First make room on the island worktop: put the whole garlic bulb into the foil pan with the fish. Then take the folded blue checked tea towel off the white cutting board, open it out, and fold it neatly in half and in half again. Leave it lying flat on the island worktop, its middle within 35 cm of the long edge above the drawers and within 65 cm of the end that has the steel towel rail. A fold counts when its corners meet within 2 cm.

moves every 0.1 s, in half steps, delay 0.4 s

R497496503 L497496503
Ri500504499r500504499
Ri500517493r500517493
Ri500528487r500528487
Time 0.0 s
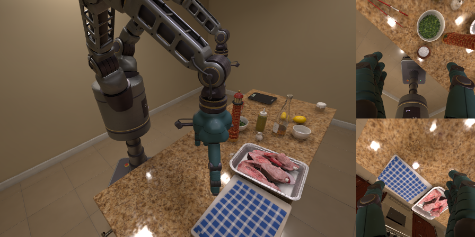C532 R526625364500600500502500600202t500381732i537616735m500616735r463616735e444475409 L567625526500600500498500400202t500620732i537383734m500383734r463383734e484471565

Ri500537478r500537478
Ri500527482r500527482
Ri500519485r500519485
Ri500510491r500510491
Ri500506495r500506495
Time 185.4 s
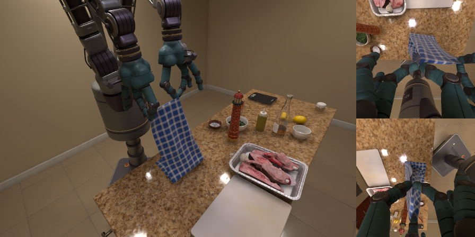C532 R464590410510599502434506575000t500473731i537636728m500502733r463624733e385436465 L498582439504600495428500430000t500525730i537376732m500497732r463376732e442454534

R483390512497500497500e423528497 L483388515498500496500
R480390515497500497500e433528495 L482388516497500497500
R478394518498500499500e442526499 L479392519497500497500
R472402526498502499500e453522511 L473402527
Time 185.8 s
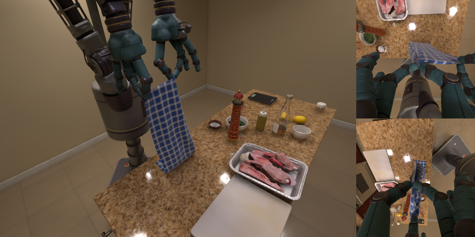C532 R461567412514599498435511575000t500473731i537636728m500502733r463624733e363439473 L495559441507599492428500430000t500525730i537376732m500497732r463376732e435447544

R461416536e457518525 L461416538
R451432548502500501500e458518530 L453432549
R444452557505498504500e452526518 L445452559
R440468559e444536499 L440468562503500503500
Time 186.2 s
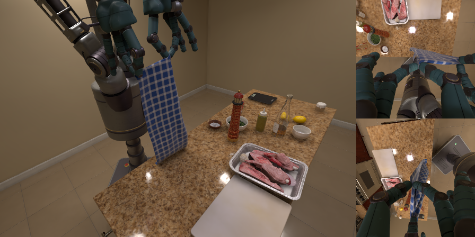C532 R457544414517598495435515575000t500473731i537636728m500502733r463624733e346446473 L491536443510599489428500430000t500525730i537376732m500497732r463376732e430442552

R440482559505500507500e450534501 L440480562506500505500
R441488558507500508500e461526517 L442486559508500506500
R444488557 L446490557508500506500
R450490552506500505500 L452490554506500505500
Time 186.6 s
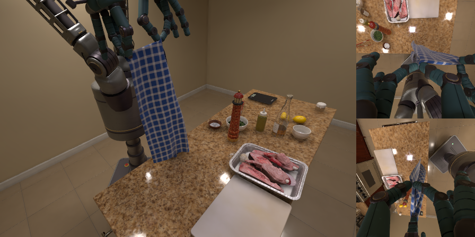C532 R448530423517598495435515575000t500473731i537636728m500502733r463624733e335451479 L483522452511599489428500430000t500525730i537376732m500497732r463376732e423438563

R462492541506500505500 L463490542505500504500
R476494524505500507500 L476492527505500504500
R490496510
L500500503
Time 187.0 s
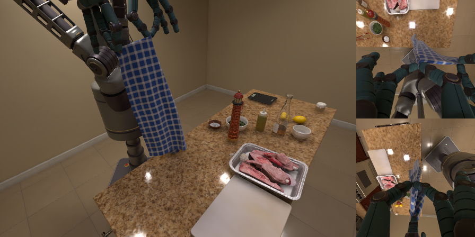C532 R436527435515599497435512575000t500473731i537636728m500502733r463624733e323459483 L470519464508599491428500430000t500525730i537376732m500497732r463376732e418435574

hold
hold
hold
hold
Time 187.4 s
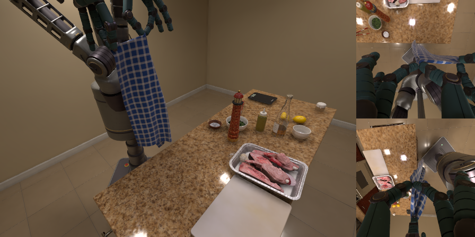C532 R431526441513599499435509575000t500473731i537636728m500502733r463624733e320462485 L465518470507599493428500430000t500525730i537376732m500497732r463376732e415434579

hold
hold
hold
hold
